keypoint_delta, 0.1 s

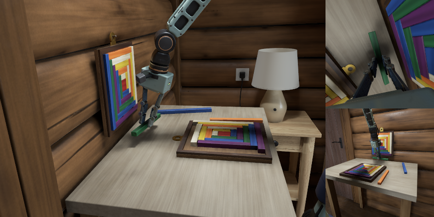R -72 336 939, -27 96 11, -88 -29 37, 20. Base. Camera 403, -1 30 95, 100 5 0

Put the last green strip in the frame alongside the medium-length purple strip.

R519497478503499506520505510 B500500500
